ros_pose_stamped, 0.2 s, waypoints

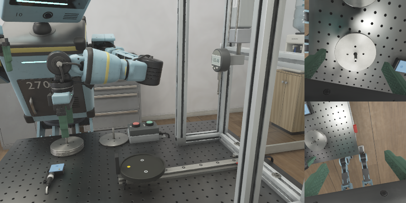R 431 -101 1131, 0 0 -100, 0 -100 0, 110. L 449 105 932, 0 0 -100, 100 0 0, 110. Camera 1193 233 1225, -94 20 -29, 21 98 -2
right_pose: {position: {x: 0.4308, y: -0.1014, z: 1.1308}, orientation: {x: -1.000, y: 0.001, z: 0.000, w: 0.000}}
right_gripper: {position: 0.1100}
left_pose: {position: {x: 0.4490, y: 0.1050, z: 0.9323}, orientation: {x: -0.708, y: -0.706, z: -0.002, w: 0.001}}
left_gripper: {position: 0.1100}

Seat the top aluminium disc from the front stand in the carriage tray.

right_pose: {position: {x: 0.4307, y: -0.1011, z: 1.1307}, orientation: {x: -1.000, y: 0.001, z: 0.000, w: 0.000}}
left_pose: {position: {x: 0.4501, y: 0.0959, z: 0.9205}, orientation: {x: -0.708, y: -0.706, z: -0.001, w: 0.000}}
